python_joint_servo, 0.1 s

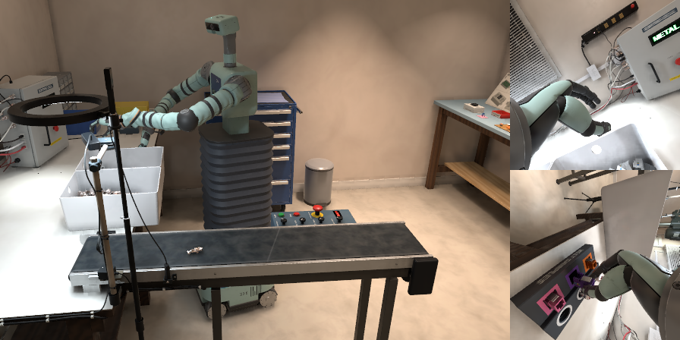R joints 40 46 -63 106 42 -56 -1, 475 -130 961, 57 -27 -78, 23 96 -17, 5, tips 14 26 105, 14 50 105, 5 38 53. L joints 64 40 -65 84 19 -40 101, 652 64 1144, 49 -39 -78, -84 4 -54, 37, tips 12 -14 105, 20 -63 105, 6 -64 106. Torso joints 405. Base. Camera 627 2041 1754, -32 -86 -39, -94 35 1
right.servo_j([0.707, 0.808, -1.099, 1.853, 0.727, -0.980, -0.024])
right.gripper.move(0.005)
right.move_thumb(0.014, 0.026, 0.105)
right.move_index(0.014, 0.050, 0.105)
right.move_middle(0.005, 0.038, 0.053)
left.servo_j([1.117, 0.706, -1.134, 1.463, 0.338, -0.706, 1.762])
left.gripper.move(0.037)
left.move_thumb(0.012, -0.014, 0.105)
left.move_index(0.020, -0.063, 0.105)
left.move_middle(0.006, -0.064, 0.106)
torso.move(0.405)
base.move(0.000, 0.000, 0.000)

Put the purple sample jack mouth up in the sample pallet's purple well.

right.servo_j([0.684, 0.795, -1.094, 1.848, 0.669, -0.968, -0.018])
right.gripper.move(0.000)
right.move_thumb(0.015, 0.041, 0.100)
right.move_index(0.016, 0.036, 0.099)
right.move_middle(0.005, 0.038, 0.052)
left.servo_j([1.117, 0.705, -1.134, 1.462, 0.337, -0.705, 1.761])
